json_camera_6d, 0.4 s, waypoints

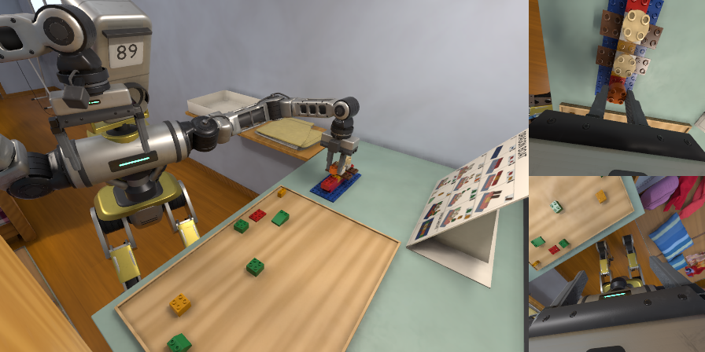R -291 -42 496, -1 83 56, -83 30 -47, 110. L 242 -30 894, -1 83 55, 76 37 -54, 30. Base. Camera 563, 1 -83 -56
{"right": {"position": [-0.291, -0.042, 0.496], "rotation": [0.560, 0.466, -0.685, -0.828, 0.303, -0.471], "gripper": 0.110}, "left": {"position": [0.242, -0.030, 0.894], "rotation": [0.654, -0.412, 0.635, 0.757, 0.372, -0.538], "gripper": 0.030}, "base": [0.000, 0.000, 0.000]}

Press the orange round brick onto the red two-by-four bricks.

{"right": {"position": [-0.291, -0.042, 0.496], "rotation": [0.560, 0.466, -0.685, -0.828, 0.303, -0.471], "gripper": 0.110}, "left": {"position": [0.241, -0.011, 0.907], "rotation": [0.653, -0.411, 0.635, 0.757, 0.371, -0.538], "gripper": 0.000}, "base": [0.000, 0.000, 0.000]}
